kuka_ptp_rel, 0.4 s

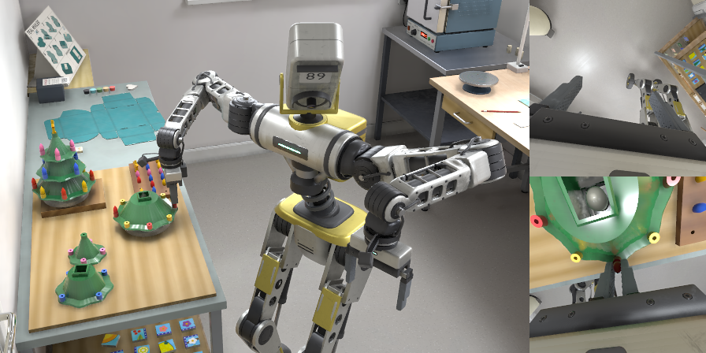R joints 97 116 -115 141 -106 81 59, 198 -389 889, 0 0 -100, -54 -84 0, 12. L joints -3 116 9 102 116 -91 14, 359 435 1105, 0 0 -100, 0 -100 0, 110. Torso joints 417. Base. Camera 1221 917 1942, -64 -58 -51, -67 74 0

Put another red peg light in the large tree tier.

R: PTP_REL {A1 -0.49, A2 -0.40, A3 -1.04, A4 -0.37, A5 -0.95, A6 -1.21, A7 0.26}
R: GRIP(27.0)
